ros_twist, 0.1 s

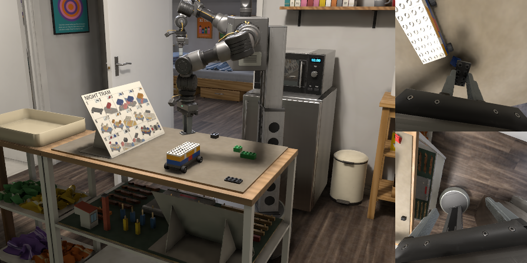R 403 -215 351, 0 0 -100, 0 -100 0, 110. L 369 561 128, 0 -1 -100, 46 -89 1, 25. Base. Camera 376 2264 637, -3 -96 -29, -100 3 0

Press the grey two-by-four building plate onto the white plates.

right_twist: {linear: {x: 0.000, y: 0.000, z: 0.000}, angular: {x: 0.00, y: 0.00, z: 0.00}}
right_gripper: {position: 0.110}
left_twist: {linear: {x: 0.030, y: 0.261, z: -0.001}, angular: {x: 0.00, y: 0.00, z: 1.00}}
left_gripper: {position: 0.014}
cmd_vel: {linear: {x: 0.000, y: 0.000}, angular: {z: 0.00}}
